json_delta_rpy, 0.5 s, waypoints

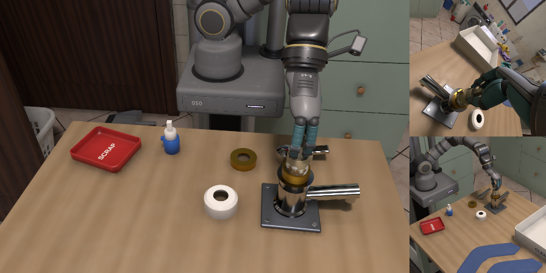R 545 183 147, 0 0 -100, 100 -9 0, 16, tips 12 24 104, 20 52 105, 3 53 106. Camera 985 105 516, -76 -12 -63, -14 99 -3

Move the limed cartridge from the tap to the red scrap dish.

{"arm": {"position": {"x": -0.8, "y": -2.1, "z": 18.0}, "rotation": {"roll": 0.0, "pitch": 0.1, "yaw": -0.5}, "grip": 0.00, "thumb": {"thumb_x": 6.2, "thumb_y": 27.8, "thumb_z": -12.2}, "index": {"index_x": -3.5, "index_y": -19.0, "index_z": -8.1}, "middle": {"middle_x": 0.7, "middle_y": -11.7, "middle_z": -5.5}}}
